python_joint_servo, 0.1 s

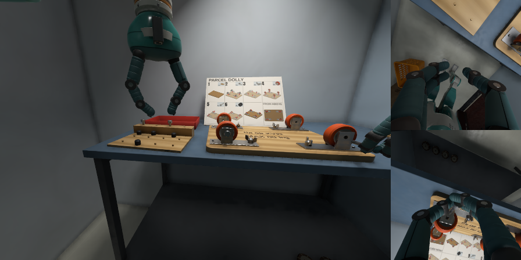R joints 85 100 -68 129 72 -61 -54, 484 -333 54, 42 0 -91, -36 92 -17, 0, tips 0 -11 145, 12 -3 142, -12 16 147. L joints 110 60 -64 114 -80 97 18, 441 113 137, 1 0 -100, 47 -88 0, 24, tips 0 21 146, 12 -20 146, -12 -20 146. Torso joints 402. Base. Camera 191 12 158, 96 12 -25, 13 -99 0
right.servo_j([1.486, 1.749, -1.181, 2.251, 1.249, -1.064, -0.949])
right.gripper.move(0.000)
right.move_thumb(0.000, -0.011, 0.145)
right.move_index(0.012, -0.003, 0.142)
right.move_middle(-0.012, 0.016, 0.147)
left.servo_j([1.918, 1.053, -1.118, 1.991, -1.393, 1.693, 0.306])
left.gripper.move(0.024)
left.move_thumb(0.000, 0.021, 0.146)
left.move_index(0.012, -0.020, 0.146)
left.move_middle(-0.012, -0.020, 0.146)
torso.move(0.402)
base.move(0.000, 0.000, 0.000)

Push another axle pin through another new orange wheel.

right.servo_j([1.481, 1.755, -1.181, 2.254, 1.236, -1.048, -0.957])
right.move_thumb(0.000, 0.005, 0.137)
right.move_index(0.012, -0.008, 0.139)
right.move_middle(-0.012, -0.007, 0.137)
left.move_thumb(0.000, 0.022, 0.145)
left.move_index(0.012, -0.021, 0.147)
